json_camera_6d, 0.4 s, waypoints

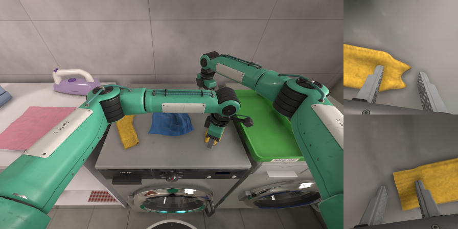R 178 -106 797, 0 70 71, 43 64 -63, 43. L 171 107 584, 0 71 71, -47 63 -62, 52. Base. Head 0 45. Camera 511, 0 -70 -71
{"right": {"position": [0.178, -0.106, 0.797], "rotation": [0.901, -0.308, 0.306, 0.435, 0.644, -0.630], "gripper": 0.043}, "left": {"position": [0.171, 0.107, 0.584], "rotation": [0.882, 0.332, -0.335, -0.472, 0.626, -0.621], "gripper": 0.052}, "base": [0.000, 0.000, 0.000], "head": [-0.001, 0.784]}

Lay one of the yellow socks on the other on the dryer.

{"right": {"position": [0.178, -0.103, 0.799], "rotation": [0.901, -0.309, 0.306, 0.435, 0.644, -0.629], "gripper": 0.043}, "left": {"position": [0.170, 0.110, 0.587], "rotation": [0.882, 0.332, -0.335, -0.472, 0.627, -0.620], "gripper": 0.052}, "base": [0.000, 0.000, 0.000], "head": [0.000, 0.784]}
